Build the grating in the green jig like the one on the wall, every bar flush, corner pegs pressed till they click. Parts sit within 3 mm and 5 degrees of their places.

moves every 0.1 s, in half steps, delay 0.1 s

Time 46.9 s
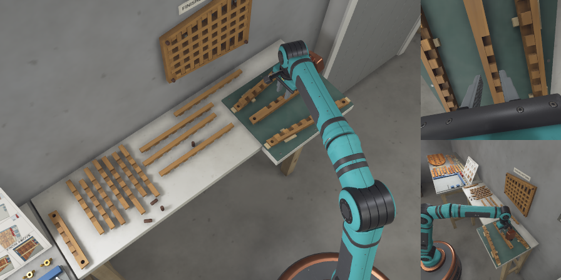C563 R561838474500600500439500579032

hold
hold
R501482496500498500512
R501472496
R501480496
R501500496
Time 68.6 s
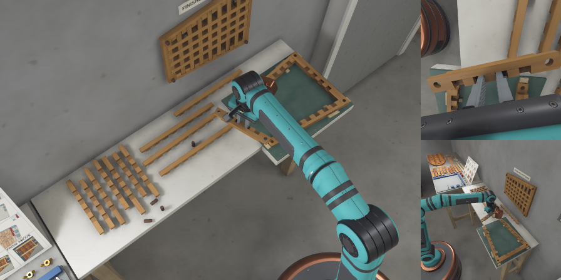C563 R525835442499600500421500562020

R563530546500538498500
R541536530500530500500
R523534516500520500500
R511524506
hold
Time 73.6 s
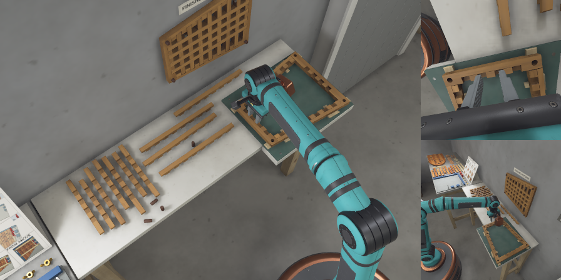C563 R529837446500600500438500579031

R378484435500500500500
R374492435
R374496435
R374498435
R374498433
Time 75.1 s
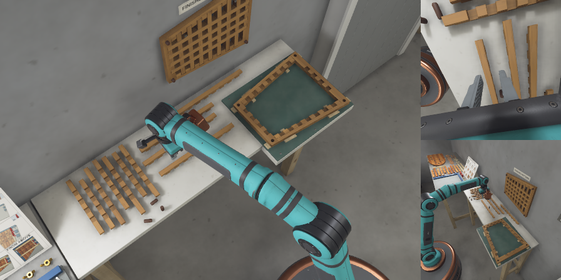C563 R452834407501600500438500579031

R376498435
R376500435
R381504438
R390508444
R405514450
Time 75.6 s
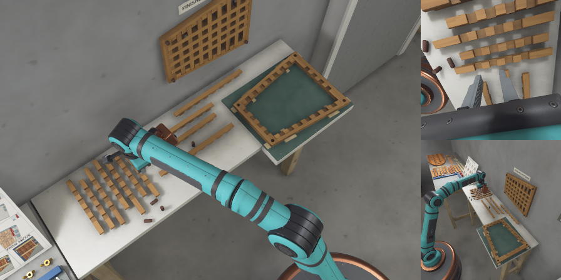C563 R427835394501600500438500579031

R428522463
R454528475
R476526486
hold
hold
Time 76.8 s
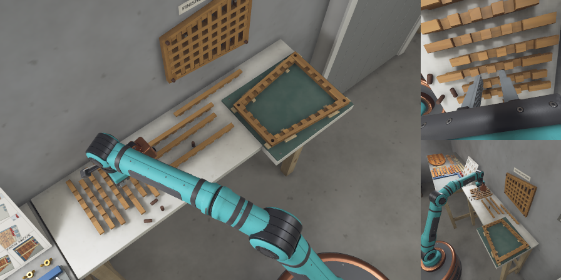C563 R414841388500600500438500579031

R506496501
R504496501
R504496501
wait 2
R502512500
R502528500500502500500
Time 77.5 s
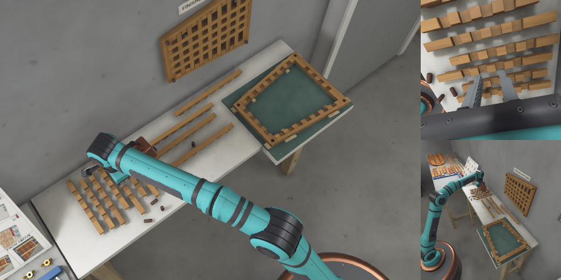C563 R415841388500600500438500579031

R502544500
R502550500
R502546500
R504536501
R504520501
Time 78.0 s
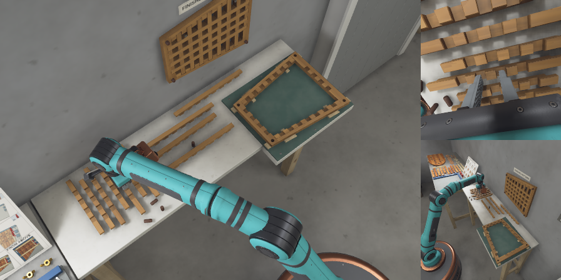C563 R415851388500600500439500579031

hold
hold
R502498500502500500469
hold
hold
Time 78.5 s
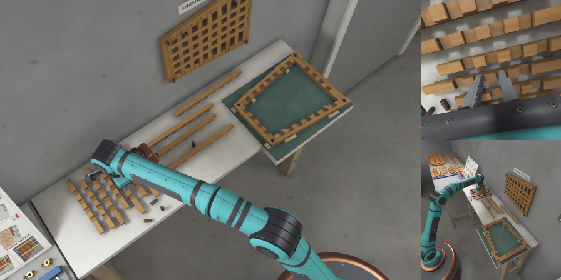C563 R415852388500600500439500579020

hold
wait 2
R502478498
R504456501
R511428504
R526414513
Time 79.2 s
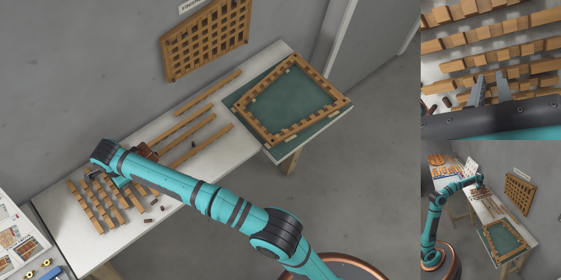C563 R415847388500600501439500579020

R555418530
R587432548
R613454563
R627472572
R631486574
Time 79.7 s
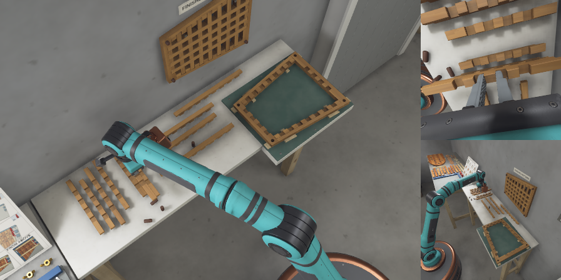C563 R431835398500600500439500579020

R633494575
R633496575
R633496575
R633496575
R633496575502500500500
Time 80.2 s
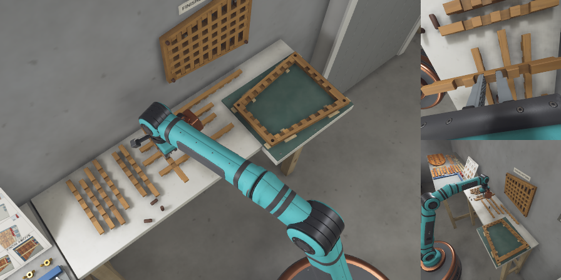C563 R458834413500600500439500579020

R631498574
R631498574
R631498574
R631496574
R631496574
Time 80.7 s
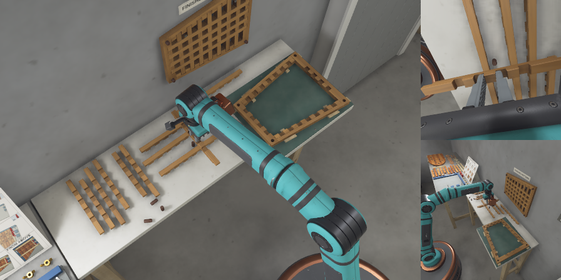C563 R484834429499600501439499579020

R631496574
R631496572
R631498572
R631498574
R631498574
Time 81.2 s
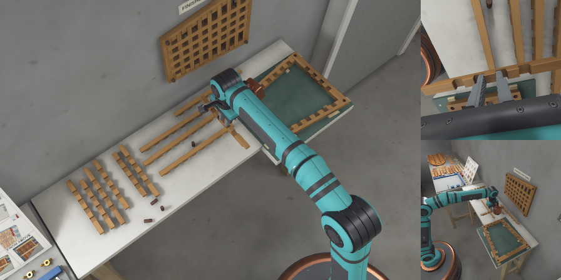C563 R510834445499600500439499579020

R631496574502500500500
R631496574
R631496574
R631498574
R631498572
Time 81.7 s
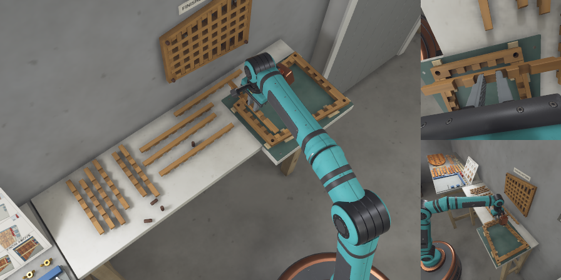C563 R537834460498600501439498579020

R629498572
R629496572
R629496572502500498500
R629496574
R629498572
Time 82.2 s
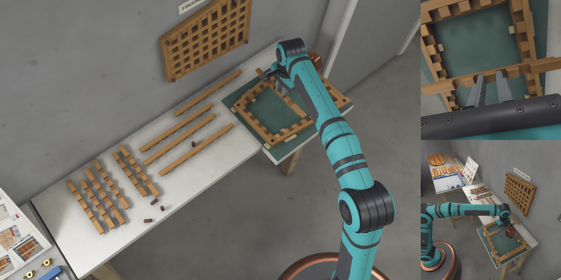C563 R563835476498600501439498579020

R627502572
R624508569
R609520560
R589528549
R559538531
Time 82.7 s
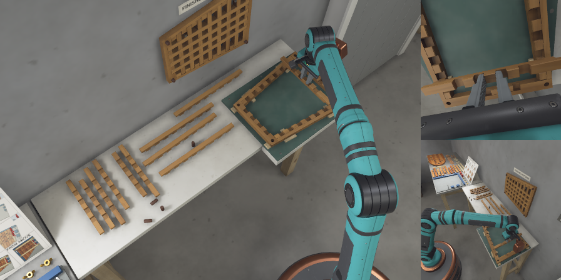C563 R586837490498600501439498579020

R533538518
R517528507
R506514501
hold
hold
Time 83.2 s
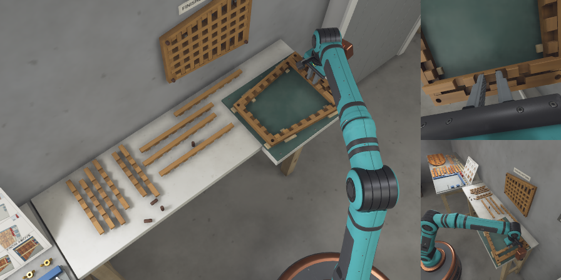C563 R591843493499600502439498579020

hold
hold
hold
R497496495
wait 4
R500502498499500504500
R500508498499500506500
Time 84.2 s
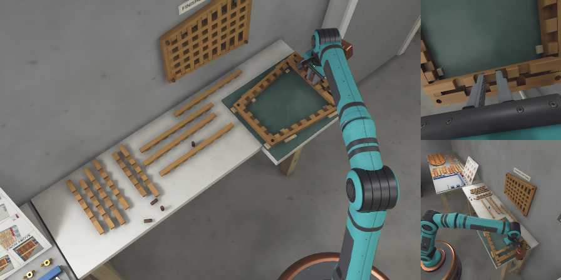C563 R590843492499600502439498579020

R500514498
R500514498499500504500
R501512496
R501508494
R501506494498500498500
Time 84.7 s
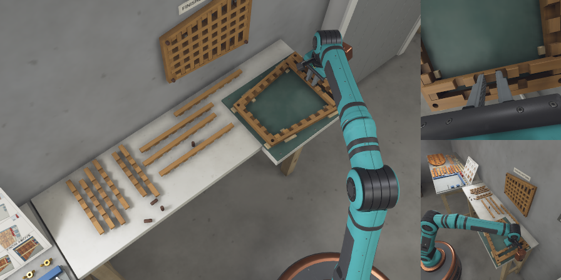C563 R590846492496600501439497579020

R501506496496500497500
R500508498496500497500
R498508500496500497500
R498506498
R498504498
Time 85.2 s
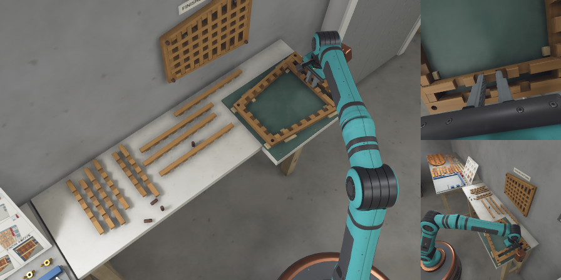C563 R591848492497600499439499579020

hold
hold
hold
R500498498500500500510
R500498498500500500508
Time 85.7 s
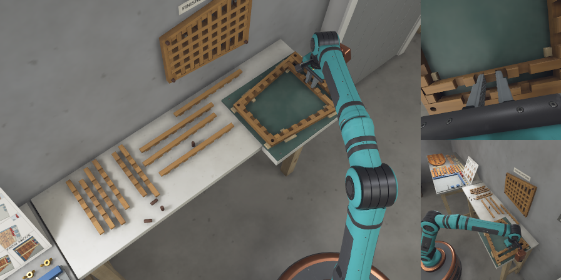C563 R590849492498600498439500579022

hold
hold
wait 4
R500492498
R500478498
R499458496
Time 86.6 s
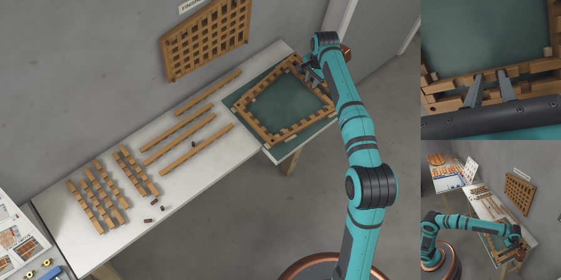C563 R590848492498600498439500579028

R488438490
R471424481502500500503
R442430463
R414446446
R392466434
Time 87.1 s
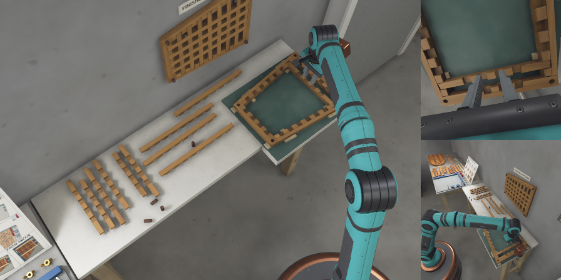C563 R583836488498600499439500579031

R379482427
R375490425
R375494425
R376496423
R375496425500500500500
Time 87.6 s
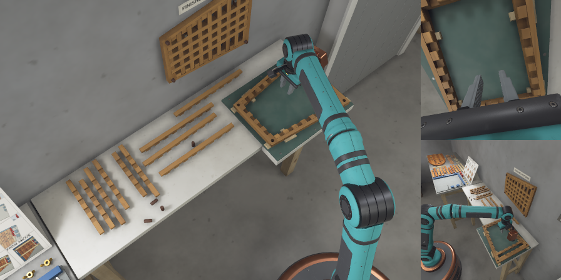C563 R558834473498600499439500579031

R375496425
R375496425
R376498423
R376496423
R376496423
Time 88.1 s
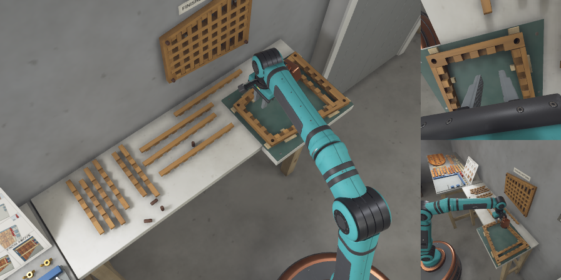C563 R533834458499600499439500579031

R375498425
R373498424
R373498424500500500500
R374496422
R375496425
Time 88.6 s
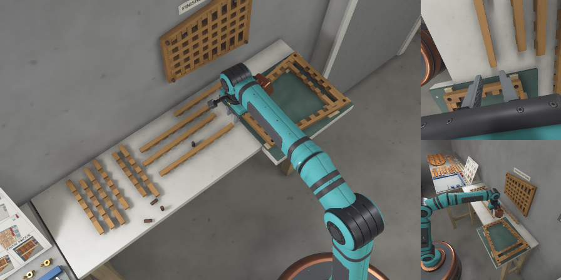C563 R507834443499600500439500579031

R375498425
R375498425
R375498425
R376498423
R375496425
